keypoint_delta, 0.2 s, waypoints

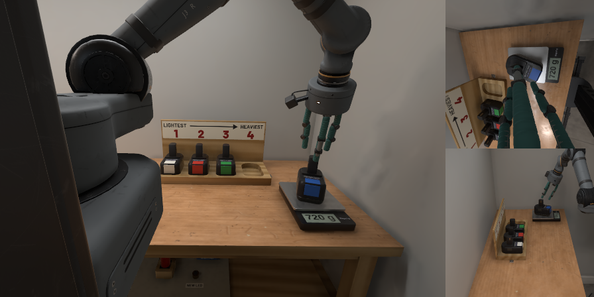R 273 171 565, 13 92 37, 68 19 -71, 54. Base. Camera 363, 1 30 95, 100 -2 0

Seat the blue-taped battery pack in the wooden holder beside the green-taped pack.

R503512504 B500500500
